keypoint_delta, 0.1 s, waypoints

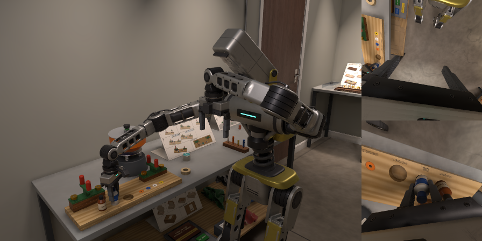R -315 706 1107, 0 100 0, -32 0 -95, 33. L 114 381 1032, 0 100 0, 66 0 -75, 110. Base. Camera 773, -1 31 95, 100 3 0

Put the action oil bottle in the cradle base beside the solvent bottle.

R500510499497500493503500511 L500501500 B500500500
